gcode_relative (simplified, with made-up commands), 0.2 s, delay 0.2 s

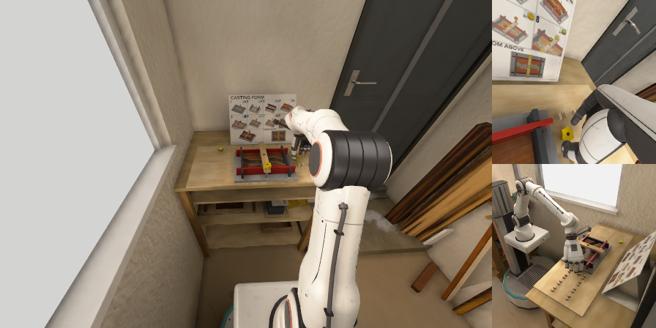R 733 -161 51, -1 1 -100, 68 -73 -1, 21, tips 21 37 176, 22 97 178, 9 62 105, -14 57 94, -30 56 85. Camera 26 152 601, 76 -3 -65, -4 -100 0

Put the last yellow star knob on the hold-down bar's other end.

G91 G1 X0.2 Y-0.2 Z-2.8 A0.0 B0.0 C0.0 S15.3
M100 (thumb) 0.0 2.0 0.0
M100 (index) 0.0 -2.0 0.0
